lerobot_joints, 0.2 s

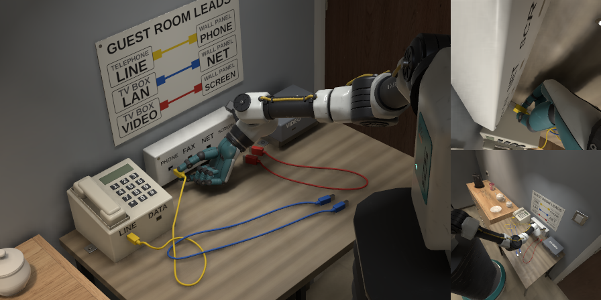R joints 8 49 60 102 -48 104, 494 -526 53, 90 44 2, 3 -2 -100, 1, tips 19 35 124, 16 58 125, 7 45 62, -11 43 56, -22 42 51. Torso joints 389. Base. Camera 289 830 1070, 6 -82 -57, -100 -3 -7
{"j1.pos": 8.4, "j2.pos": 48.6, "j3.pos": 60.2, "j4.pos": 101.9, "j5.pos": -48.4, "j6.pos": 104.5, "grip.pos": 2, "thumb_x.pos": 18.6, "thumb_y.pos": 35.0, "thumb_z.pos": 124.2, "index_x.pos": 16.0, "index_y.pos": 57.9, "index_z.pos": 125.2, "middle_x.pos": 6.7, "middle_y.pos": 45.1, "middle_z.pos": 62.0, "ring_x.pos": -10.5, "ring_y.pos": 42.6, "ring_z.pos": 55.9, "little_x.pos": -21.9, "little_y.pos": 41.5, "little_z.pos": 50.9, "t1.pos": 389.0, "forward.pos": 0.0, "left.pos": 0.0, "turn_left.pos": 0.0}

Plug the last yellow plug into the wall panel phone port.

{"j1.pos": 9.1, "j2.pos": 48.4, "j3.pos": 59.3, "j4.pos": 101.7, "j5.pos": -49.0, "j6.pos": 103.4, "grip.pos": 0, "thumb_x.pos": 18.2, "thumb_y.pos": 46.3, "thumb_z.pos": 120.7, "index_x.pos": 17.7, "index_y.pos": 46.7, "index_z.pos": 121.4, "middle_x.pos": 6.6, "middle_y.pos": 45.1, "middle_z.pos": 61.9, "ring_x.pos": -10.8, "ring_y.pos": 42.9, "ring_z.pos": 55.5, "little_x.pos": -21.1, "little_y.pos": 40.6, "little_z.pos": 51.7, "t1.pos": 389.1, "forward.pos": 0.0, "left.pos": -0.1, "turn_left.pos": 0.0}
